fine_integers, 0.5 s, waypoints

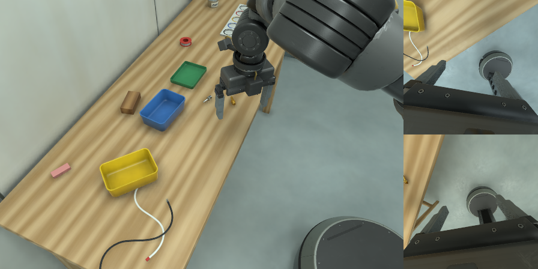R 520 87 241, 0 0 -100, 0 -100 0, 110. L 359 521 251, 0 0 -100, 0 -100 0, 110. Camera -111 812 792, 60 -23 -77, -36 -93 0
51994,8703,24097,31405,1,-8,11000,35945,52133,25083,31412,0,-2,11000

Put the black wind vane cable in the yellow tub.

52009,8734,24080,31405,1,-8,11000,34828,54959,24742,31368,1632,-13,6450
